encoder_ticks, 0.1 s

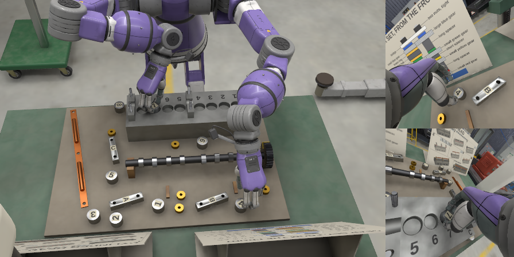R joints 140 25 -109 136 79 -100 148, 385 -88 107, 0 0 -100, 76 -65 0, 27, tips 15 27 123, 24 70 125, 6 70 125, -10 42 56. L joints 110 22 -81 57 55 -67 49, 723 147 85, 0 0 -100, -99 -17 0, 43, tips 15 -18 124, 23 -76 125, 6 -76 125, -10 -40 66. Torso joints 429. Base. Camera 1260 -48 1001, -65 6 -76, 8 100 1
3637,2332,805,3593,2945,907,3730,27,15,27,123,24,70,125,6,70,125,-10,42,56,3305,2302,1132,2702,2669,1284,2604,43,15,-18,124,23,-76,125,6,-76,125,-10,-40,66,429,0,0,2048

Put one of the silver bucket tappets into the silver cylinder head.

3630,2329,800,3596,2936,908,3736,14,15,29,123,23,69,124,6,69,124,-10,43,56,3296,2301,1131,2704,2662,1290,2610,44,15,-17,124,23,-76,125,6,-76,125,-10,-40,65,429,0,0,2048
